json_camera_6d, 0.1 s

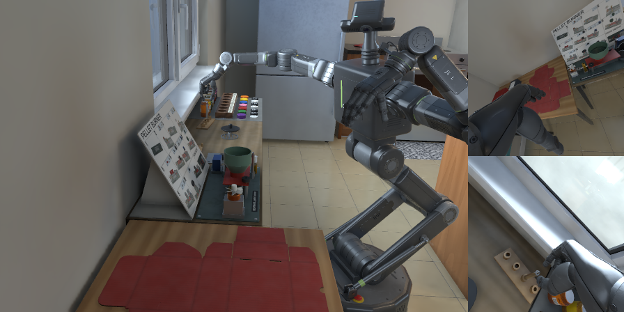R -137 -296 2137, -2 93 36, -99 3 -14, 11, tips 16 29 125, 15 66 126, 7 43 74, -10 40 66, -21 39 60. L 345 -98 1094, -2 93 36, 96 -8 27, 96, tips 15 12 123, 21 -106 124, 4 -106 125, -13 -107 122, -28 -104 102. Base. Camera 630, 2 -93 -36
{"right": {"position": [-0.137, -0.296, 2.137], "rotation": [0.139, 0.362, -0.922, -0.990, 0.029, -0.138], "gripper": 0.011, "thumb": [0.016, 0.029, 0.125], "index": [0.015, 0.066, 0.126], "middle": [0.007, 0.043, 0.074], "ring": [-0.010, 0.040, 0.066], "little": [-0.021, 0.039, 0.060]}, "left": {"position": [0.345, -0.098, 1.094], "rotation": [-0.282, -0.352, 0.892, 0.959, -0.083, 0.270], "gripper": 0.096, "thumb": [0.015, 0.012, 0.123], "index": [0.021, -0.106, 0.124], "middle": [0.004, -0.106, 0.125], "ring": [-0.013, -0.107, 0.122], "little": [-0.028, -0.104, 0.102]}, "base": [0.000, 0.000, 0.000]}

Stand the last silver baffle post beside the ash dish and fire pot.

{"right": {"position": [-0.137, -0.291, 2.138], "rotation": [0.139, 0.361, -0.922, -0.990, 0.030, -0.138], "gripper": 0.011, "thumb": [0.016, 0.028, 0.125], "index": [0.015, 0.065, 0.125], "middle": [0.007, 0.044, 0.074], "ring": [-0.010, 0.040, 0.066], "little": [-0.021, 0.039, 0.059]}, "left": {"position": [0.345, -0.098, 1.094], "rotation": [-0.282, -0.353, 0.892, 0.959, -0.083, 0.270], "gripper": 0.096, "thumb": [0.015, 0.012, 0.123], "index": [0.021, -0.106, 0.124], "middle": [0.004, -0.106, 0.125], "ring": [-0.013, -0.107, 0.122], "little": [-0.028, -0.104, 0.102]}, "base": [0.000, 0.000, 0.000]}
